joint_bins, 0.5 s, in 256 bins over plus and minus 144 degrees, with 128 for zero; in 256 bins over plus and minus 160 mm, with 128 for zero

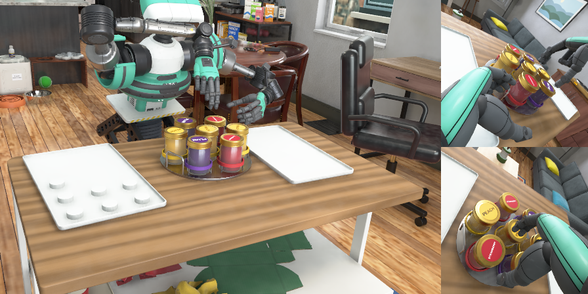R joints 148 32 -106 115 87 -92 103, 508 -77 167, 1 -2 -100, 90 -43 1, 80, tips 16 -1 124, 24 94 125, 7 95 125, -10 41 59, -22 40 54. L joints 45 64 -33 120 126 -36 23, 475 64 109, -34 -91 -26, -94 35 -1, 82, tips 15 2 124, 22 -95 125, 4 -95 125, -12 -96 122, -28 -96 106. Torso joints 120. Base. Camera 1612 -965 580, -71 60 -37, 63 77 6

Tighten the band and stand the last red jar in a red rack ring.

133 136 131 132 133 123 124 211 128 129 128 128 128 128 128 128 128 128 128 131 128 128 131 128 128 128 128 128 128 128 217 128 128 128 128 128 128 128 128 128 128 128 128 128 128 128 128 128 128 128
